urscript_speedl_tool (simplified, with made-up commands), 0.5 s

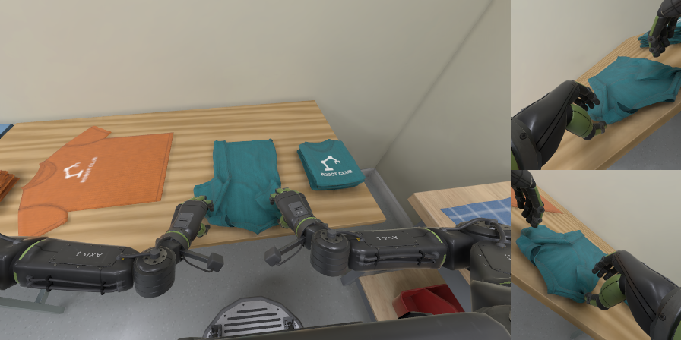R 64 521 283, -16 92 37, -27 -40 88, 42, tips 15 18 125, 21 76 126, 4 75 126, -13 76 122, -28 78 109. L -134 525 263, 11 91 39, -7 40 -91, 36, tips 15 -21 124, 21 -72 125, 4 -72 125, -13 -73 121, -27 -74 110. Base. Head -5 50. Camera 592, 0 77 64, 100 0 0

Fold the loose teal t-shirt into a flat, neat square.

right: speedl(in_tool([-0.070, 0.081, -0.055, 0.26, 0.06, -0.39]), a=5)
right: rq_move(143)
right: set_thumb([0.000, 0.000, 0.000])
right: set_index([0.000, 0.000, 0.000])
right: set_middle([0.000, 0.000, 0.000])
right: set_ring([0.000, 0.000, 0.000])
right: set_little([0.000, 0.000, 0.000])
left: speedl(in_tool([0.010, -0.063, -0.035, -0.28, 0.00, 0.32]), a=5)
left: rq_move(157)
left: set_thumb([0.000, 0.000, 0.000])
left: set_index([0.000, 0.000, 0.000])
left: set_middle([0.000, 0.000, 0.000])
left: set_ring([0.000, 0.000, 0.000])
left: set_little([0.000, 0.000, 0.000])
set_base([0.000, 0.000, 0.000])
set_head([0.00, 0.00])
